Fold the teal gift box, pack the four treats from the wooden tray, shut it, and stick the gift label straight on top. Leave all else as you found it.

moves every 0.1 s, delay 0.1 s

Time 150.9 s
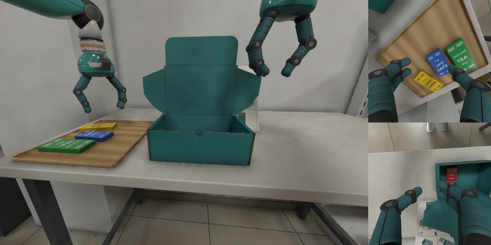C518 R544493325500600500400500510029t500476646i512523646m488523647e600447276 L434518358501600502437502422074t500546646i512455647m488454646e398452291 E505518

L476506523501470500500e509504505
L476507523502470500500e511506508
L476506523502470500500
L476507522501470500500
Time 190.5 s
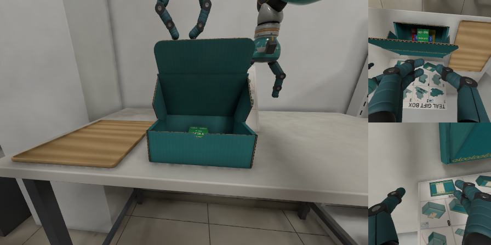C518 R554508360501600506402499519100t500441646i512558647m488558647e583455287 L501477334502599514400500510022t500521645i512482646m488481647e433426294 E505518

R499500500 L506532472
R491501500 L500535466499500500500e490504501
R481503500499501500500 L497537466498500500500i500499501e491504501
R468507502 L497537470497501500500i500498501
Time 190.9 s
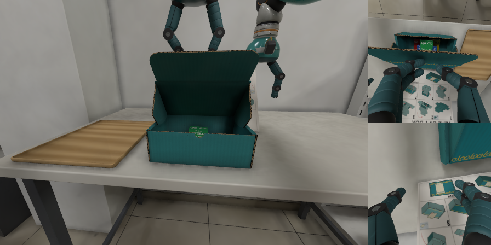C518 R551508360500600506402499519100t500441646i512558647m488558647e580455288 L503491322501599514400500510022t500521645i512482646m488481647e429428294 E505518

R455511503 L497536474495501500500
R450516505 L498533479495500500500i500498501
R452519505e459508508 L498531482496500500500
R462522504 L498531483495500501500
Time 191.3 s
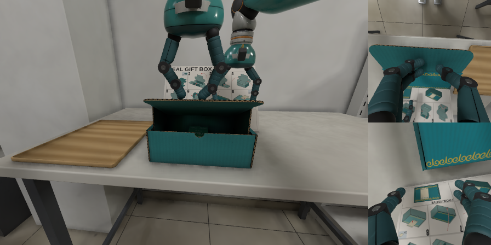C518 R532514361500600505402500520100t500441646i512558647m488558647e564458292 L502506311501600508401500510022t500521645i512481647m488481647e428434297 E505518

R473524503 L499533485494500501500
R485524502 L500533488493500501500e503516506
R491523501 L499533490492500501500
R496515499 L499527492492500501500
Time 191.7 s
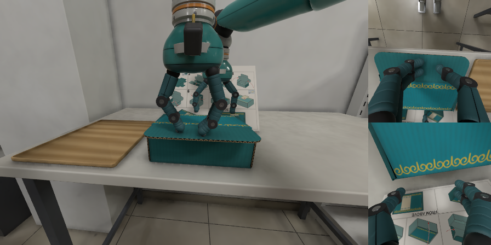C518 R522524362501600505402500520100t500441646i512558647m488558647e555464293 L501521305500600498401500510022t500521645i512481647m488481647e430442300 E505518

R498509497 L499522493492500501500
R500503497 L498520496493500501500i500501500
R500501498 L498518497495500501500
L498517496m500497502
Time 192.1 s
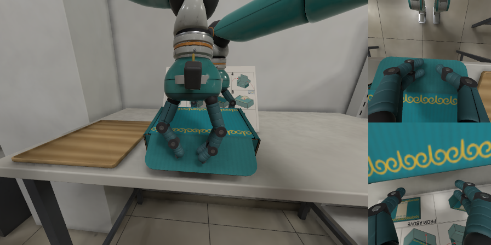C518 R521528361501600505402500520100t500441646i512558647m488558647e557465293 L501529302499599487401500510022t500521645i512481647m488483645e430449302 E505518

L499515495
L499515495m500496503
L500514497500500500500
L500511501e503503501
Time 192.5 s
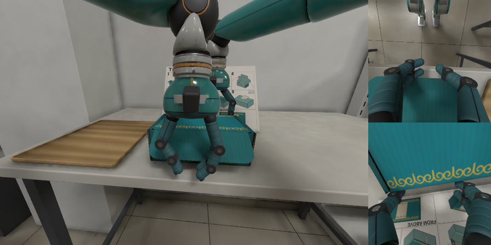C518 R521527361501600505402500520100t500441646i512558647m488558647e557465293 L500536299499599486401500510023t500521645i512481647m488480648e431453302 E505518

L500507504
L500503504m500501499
hold
Lm500501499
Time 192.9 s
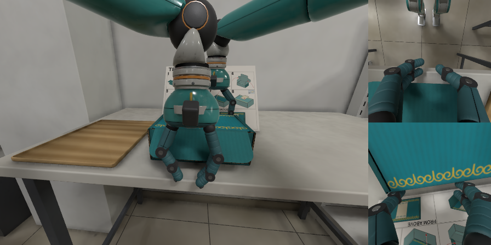C518 R521527361500600505402499520100t500441646i512558647m488558647e558465293 L501538300499599486401500511023t500521645i512481647m488480648e432453302 E505518

Lm500501499
R500500499 L500499502m500501499
R500500495 L501491505502500500500m500501499
R499500492500501500500 L501482509503500500500
R498500493 L502477512503499499500
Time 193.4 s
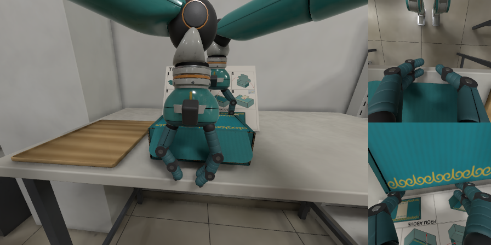C518 R521527360501600506402500520100t500441646i512558647m488558647e560465293 L501536301498599488401500511022t500521645i512481647m488482646e431450302 E505518

Rt500500499 L502476514
R498500497 L502477515
L502479515
L502480516m500498501
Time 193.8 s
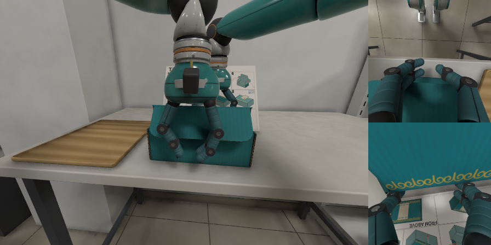C518 R521527359501600506402499520100t500441645i512558647m488558647e561465293 L501527306499599490401500511022t500521645i512481647m488482646e430447301 E505518

L502482518501499500500
L502486520502499500500e505494499
L502490521502500500500e506494499
Rt500500501i500501499 L502494520502500500500
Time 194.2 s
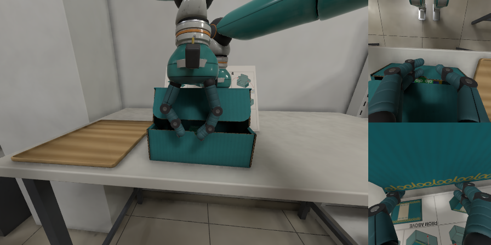C518 R521527359500600505402499521100t500441645i512558647m488558647e561465292 L502520313499600491401500511022t500521645i512481647m488481647e432444300 E505518

L502497516
L501499509501499500500m500499500
hold
hold
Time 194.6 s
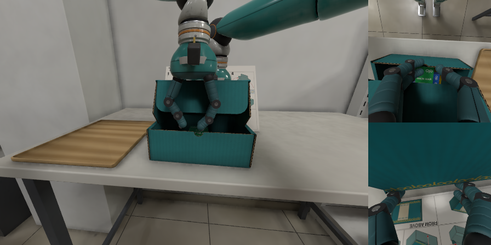C518 R521527359501600505402500521100t500441646i512558646m488558647e561465292 L503519319499600493401500511022t500521645i512481647m488481647e433445301 E505518

L500499501
Ri500501500
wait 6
L498498484503500500500t500508501i500491500m500490500
L497494467507500499500t500517500i500482499m500479499
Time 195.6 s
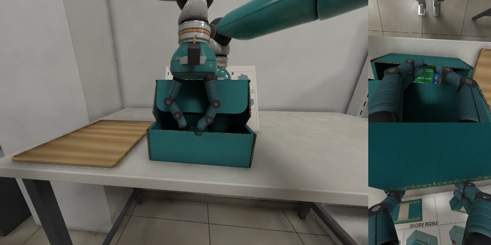C518 R521527359501600505402500521100t500441646i512558646m488558647e561465292 L502519316499600495401500511025t500522645i512480647m488479647e432444300 E505518

L497486462510500499500t500519500i500480499m500473498
L497478466511498498500m500476498e491472489
L498470476509490496500m500492500e490469487
Ri500501501 L499464486506482494500i500497500m500503501
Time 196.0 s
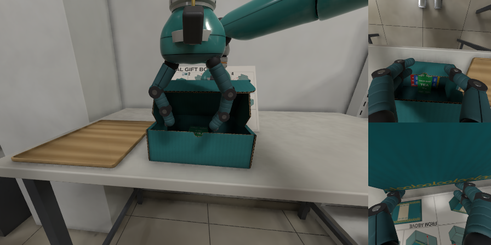C518 R521527359501600505402499521100t500441646i512558646m488558647e561465292 L501510303503599511400502504066t500540645i512461646m488453645e427432296 E505518

L500465497502475492500m500507501
Rt500501499 L500467505499472490500
L501470509498471489500
L501472511499471490500e491487490
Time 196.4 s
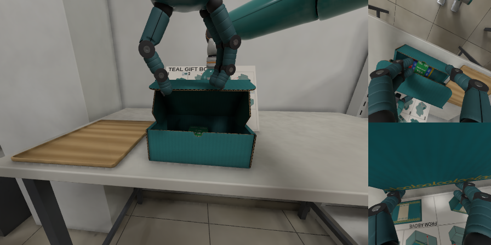C518 R521527359500600505402499521100t500441645i512559647m488558647e561465293 L501495304512598515408516465064t500541645i512460646m488459646e421425291 E505518

R500500500i500500499 L502477516501471492500e497486491
L503483522502470493500e500490494
Ri500500499 L503489528503470494500e507494498
Rt500499501 L503493532504470495500e511494499
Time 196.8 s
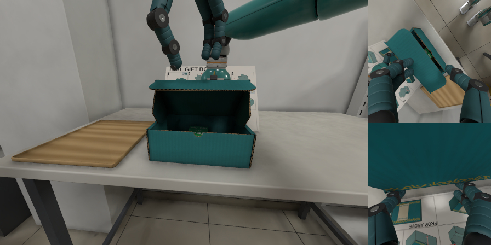C518 R521527359500600505402499521099t500442645i512559646m488558647e561465293 L502487313514596523435526429063t500541645i512460646m488459646e421421288 E505518

L504492533505470495500e515493499
Ri500499500 L504494533504470495500e517496501
L504493533504470495500e519496501
L504493530504472496500
